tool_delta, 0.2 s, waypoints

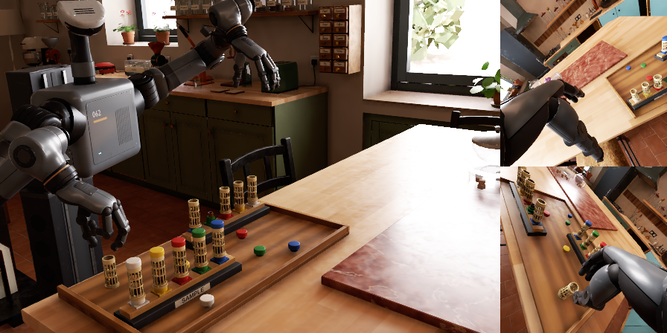R -311 436 933, 0 100 1, 99 0 -13, 33, tips 17 22 124, 26 72 124, 6 71 125, -13 40 67. L -4 215 1462, 0 100 0, -80 0 59, 96, tips 17 13 122, 29 -106 123, 6 -107 125, -18 -107 121. Camera 549, -1 30 95, 100 4 0

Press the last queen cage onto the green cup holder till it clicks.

R500501505501498499499t500500500i500500500m500500500r500500500 L499500500499500499500
